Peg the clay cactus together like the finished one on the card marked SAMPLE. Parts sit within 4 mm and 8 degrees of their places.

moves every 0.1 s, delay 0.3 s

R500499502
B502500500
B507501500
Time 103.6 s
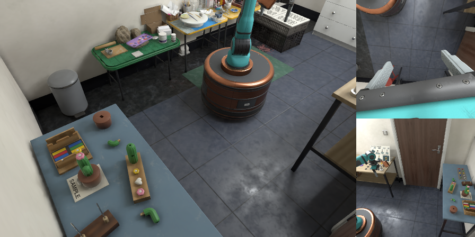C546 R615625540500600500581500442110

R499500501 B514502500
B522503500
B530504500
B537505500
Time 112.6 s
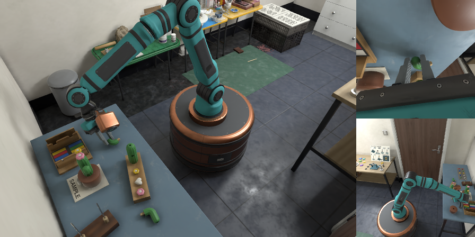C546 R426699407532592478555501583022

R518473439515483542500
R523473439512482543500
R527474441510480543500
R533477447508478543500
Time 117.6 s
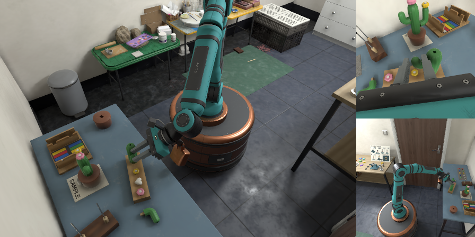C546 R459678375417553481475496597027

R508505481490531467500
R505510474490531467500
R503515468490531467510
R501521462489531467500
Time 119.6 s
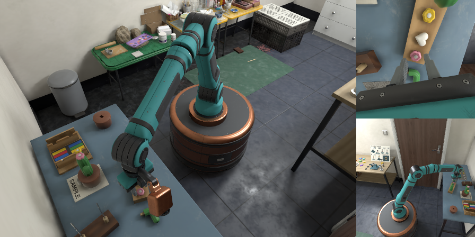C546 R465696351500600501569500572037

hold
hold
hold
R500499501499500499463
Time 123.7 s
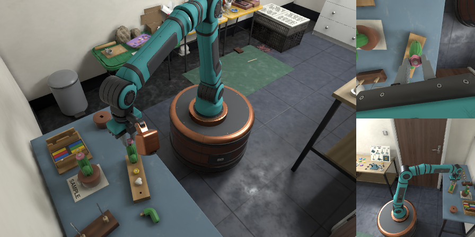C546 R455672385500600500568500573025

R501505501
R501504501
R500503501
hold
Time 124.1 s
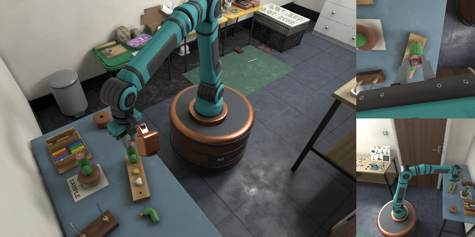C546 R455674385500600500568500573025

hold
hold
R500500501500500500512
hold
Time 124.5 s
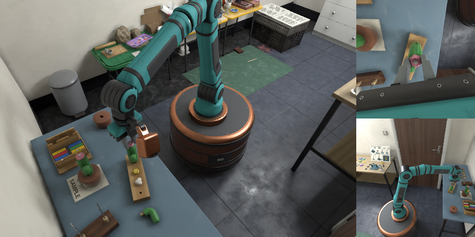C546 R455675385500600500568500573025

hold
hold
R501495501
R501489500
R500482500500501500513
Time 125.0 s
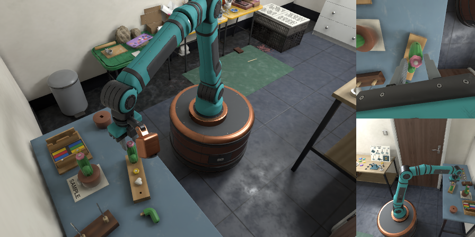C546 R454675385500600500568500573037

R500477501
R500481501
R501492500500501500500
R501501500
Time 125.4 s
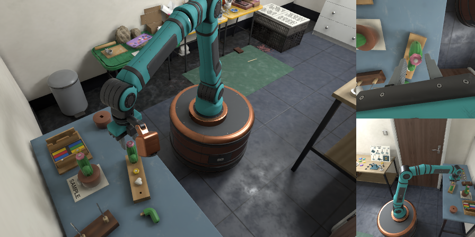C546 R454671385500600500568500573050

hold
hold
hold
R501510501
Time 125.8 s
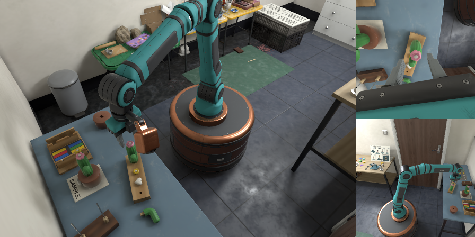C546 R455669385500600500569500572050

R501522501500499500500
R501535501
R500539501
R500537501
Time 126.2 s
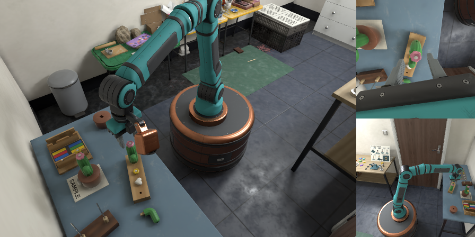C546 R455673385500600500569500572050

R500530501
R500519501
R500510501
hold
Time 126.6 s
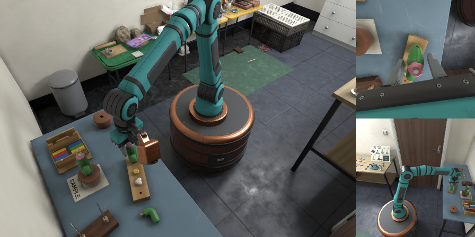C546 R455686385500600500568500573050

R501500501500499501460
R501499501500499501460
R501499501500500500464
hold
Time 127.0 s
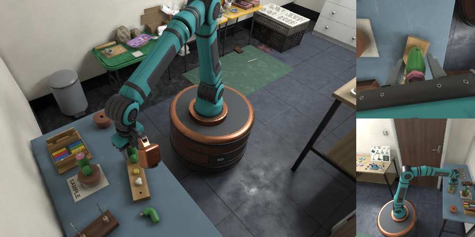C546 R455689385500600500568500573036

R500498501
R500492500
R500485501
R500476502500504500500
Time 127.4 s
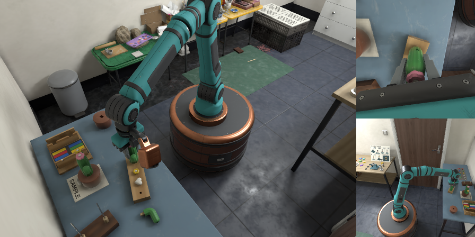C546 R455689385500600500568500573035

R498471506500510500500
R491467515500522500500
R484464525500532500500
R478462535499539501500
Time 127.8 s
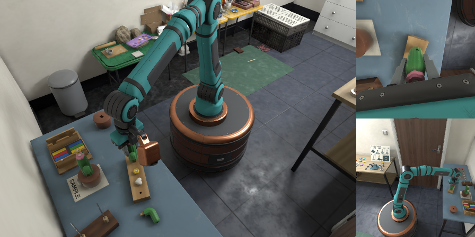C546 R454683386500600500571500570035

R474461542500541501500
R471462545500542501500
R470465546500542500500
R470469546500541500500
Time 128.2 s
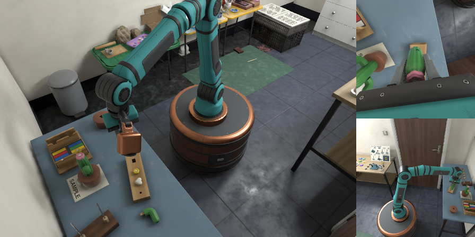C546 R448670396500600500594500534035

R470474545500541501500
R470479544501541501500
R470485542501542501500
R471492540501542500500
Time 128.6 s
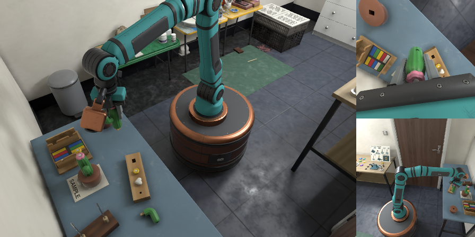C546 R437660411500600500599500484035

R472497538500542500500
R473503535500541501500
R474509532500541501500
R476515529501541501500
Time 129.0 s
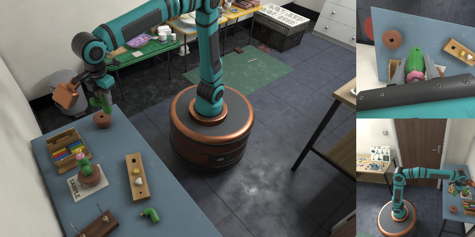C546 R426656425501600500578500438035

R478520527501542500500
R481524523501541500500
R484525519500539501500
R490521513500531501500
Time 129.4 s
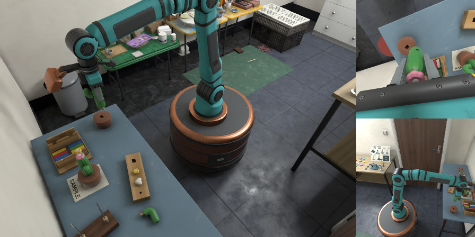C546 R417661436501600500538500408035

R495515507500521501500
R499507502500511500500
hold
R501500500
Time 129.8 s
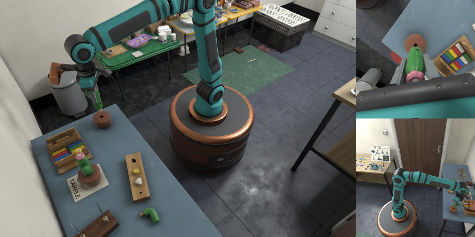C546 R412669441500600500499500400035

hold
hold
hold
hold
R502498500
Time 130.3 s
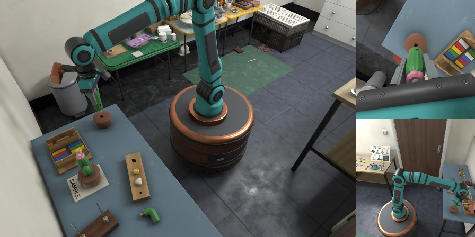C546 R412670441501600500495500400035

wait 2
R502507500500501500500
R501516500501502500500
R501519500
R501515499500502500500
R502509500
R502506500
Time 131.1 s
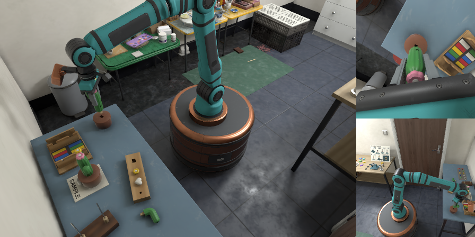C546 R412675441501600501493501400035

R501506500500500501500
R501508500
R501510500
R502510501
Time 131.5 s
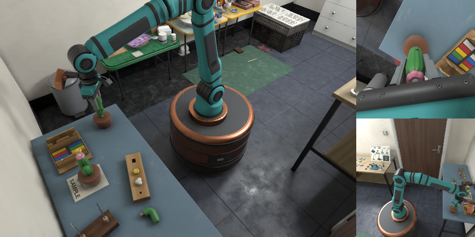C546 R412678441501600500492500400035

R501507501
R501504500
hold
hold
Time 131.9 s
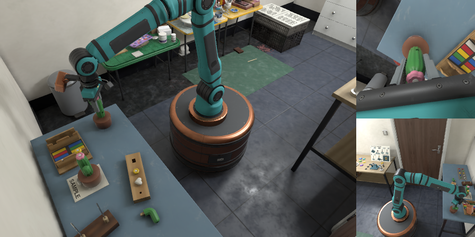C546 R412682441500600500492500400035

R501500500500500500515
hold
hold
hold
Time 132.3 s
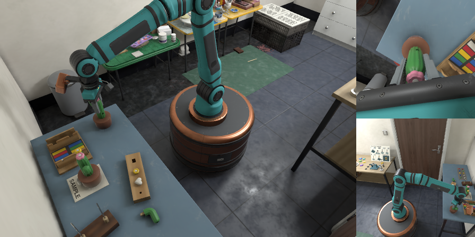C546 R412683441500600501492501400035

R502497500
R502492500
R501485500
R501477500
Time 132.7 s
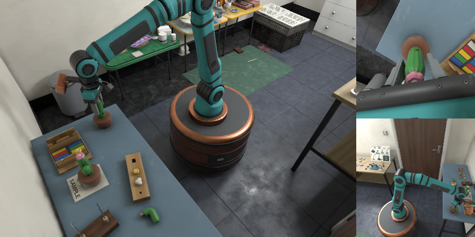C546 R412683441500600501492501400050

R501471501
R502468501
R503465499
R510463490
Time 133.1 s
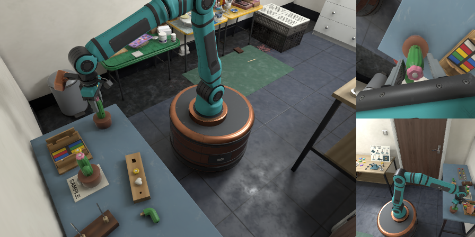C546 R412677441500600501492501400050

R519461479
R531466464500498501500
R540473453499497503526
R545482444499493506500
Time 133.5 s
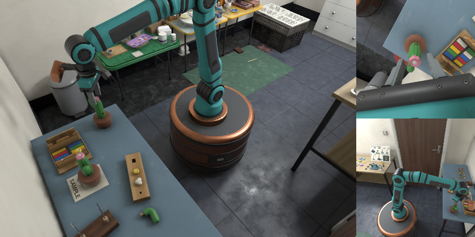C546 R415664438500600500492501400050

R545489440498491509500
R543497438498489511500
R541504437497488511500
R539510436497488511500
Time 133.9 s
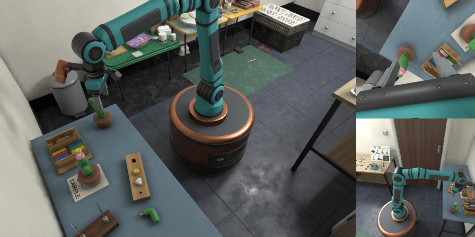C546 R429657420494600500499500400076

R537515435497488511500
R535519435497488511500
R533522436498488511500
R532526436498489510500
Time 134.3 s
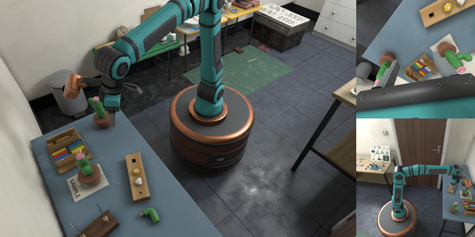C546 R443660398481598495513498401076

R531529436498489510500
R530531437497489509500
R529532438497489509500
R528533439497490509500
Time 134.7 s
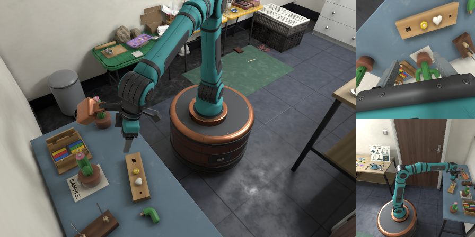C546 R454669376469595490527499404076

R527535439497490509500
R527537439498491509500
R526537441498491508500
R523534448498493506500
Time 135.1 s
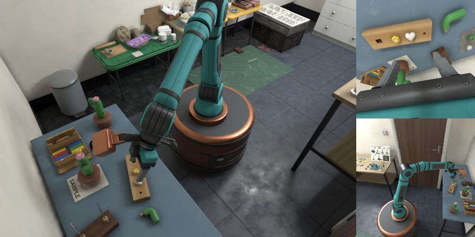C546 R465680354461590483539500408076

R518529458
R512520472499498501500
R507513483
hold
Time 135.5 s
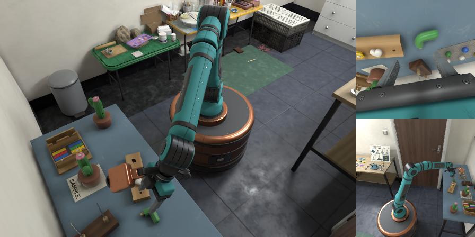C546 R473693335455587478547502412076

hold
R500499501
hold
hold
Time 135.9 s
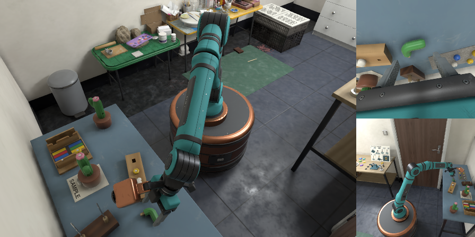C546 R475696331455587478547502412076

hold
hold
R498498502
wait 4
R499506502499499500500
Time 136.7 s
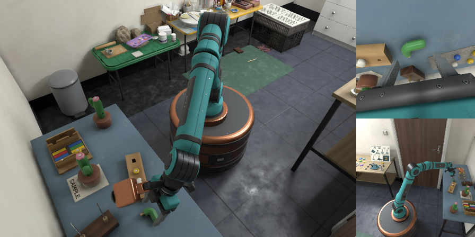C546 R475697331455587478547502412076

R499514502498498500500
R499521502
R499521502
R500516502
R500510502
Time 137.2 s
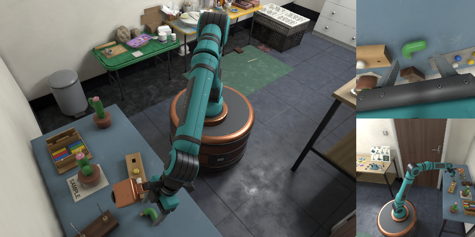C546 R474700331456586476549501413076

R500503501
R500500501500500500460
R500499501500500500460
R500498501500500500460
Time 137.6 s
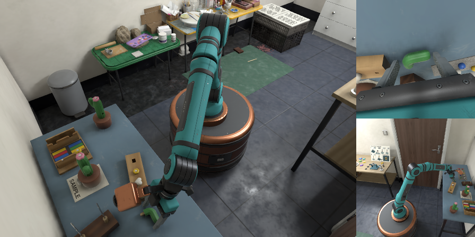C546 R474706331456586476549500413076

R500498501500500500490
R500497501500500500490
R500492501500500500490
R500486501500499500500
